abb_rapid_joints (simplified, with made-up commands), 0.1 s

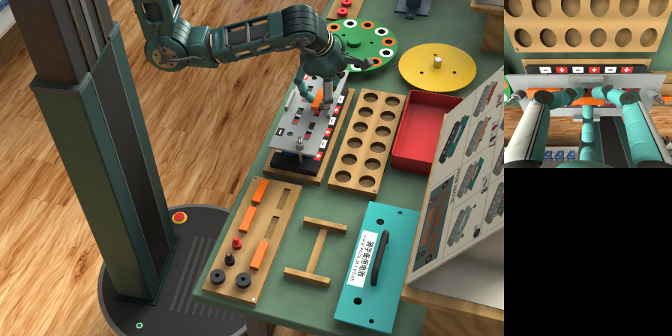R joints -5 -3 112 29 -83 135, 390 80 114, -4 0 -100, -60 -80 2, 20, tips 0 -17 151, 14 8 150, -19 11 152. Torso joints 803. Base. Camera 563 -1014 1114, -21 64 -74, 97 22 -8
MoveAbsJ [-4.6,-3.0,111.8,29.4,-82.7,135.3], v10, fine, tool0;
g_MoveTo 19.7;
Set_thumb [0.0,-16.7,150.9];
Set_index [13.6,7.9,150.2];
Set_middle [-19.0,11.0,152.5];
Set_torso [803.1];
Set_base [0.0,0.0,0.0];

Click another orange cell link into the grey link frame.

MoveAbsJ [-4.4,-3.2,110.3,29.9,-81.0,134.1], v80, fine, tool0;
g_MoveTo 4.7;
Set_thumb [0.0,-13.3,149.4];
Set_index [7.5,4.1,147.2];
Set_middle [-8.5,4.4,147.7];
